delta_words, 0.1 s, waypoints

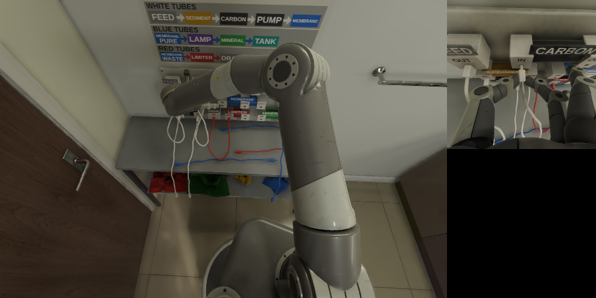R -125 708 677, 8 70 71, 99 0 -11, 7, tips 0 -15 175, 30 97 176, 0 15 177, -30 103 174. Base. Head 22 60. Camera 1769, 0 86 50, 100 0 0

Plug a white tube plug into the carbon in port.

R up 4 tipaway 9 tipright 1 close 7t500521490i500500500m500466482r500506496 B500500500
